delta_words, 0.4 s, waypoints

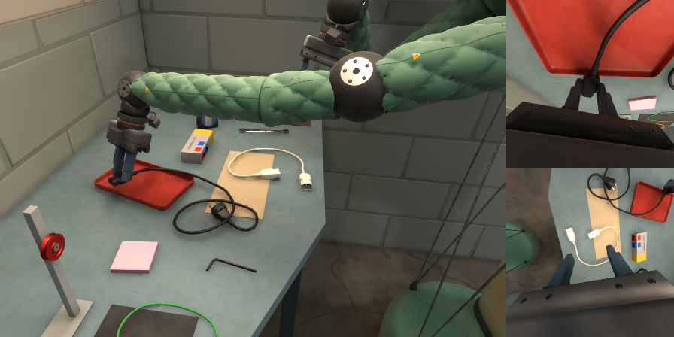R 144 305 803, -32 93 -17, -95 -31 8, 60. L -315 484 709, -26 91 -31, 77 0 -64, 27. Camera 550, 1 55 84, 100 -2 0

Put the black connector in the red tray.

R right 0 tipaway 0 L right 15 down 3 away 5 tipaway 1 cw 1 tipright 1 close 27
